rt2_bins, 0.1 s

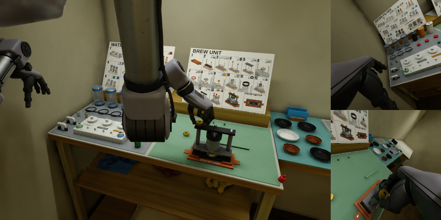R 418 -389 156, 0 0 -100, -6 -100 0, 21, tips 15 29 124, 22 65 125, 5 64 124, -12 43 56, -28 40 51. L 436 224 236, 0 0 -100, -100 0 0, 96, tips 15 12 123, 26 -105 124, 5 -106 125, -16 -106 122, -40 -102 103. Base. Camera -274 -277 569, 88 2 -47, 3 -100 1

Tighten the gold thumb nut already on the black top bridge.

0 128 128 128 128 128 128 240 128 126 129 128 129 128 128 128 128 128 128 128 128 128 128 128 128 128 128 128 128 0 128 128 128 128 128 128 128 128 128 128 128 128 128 128 128 128 128 128
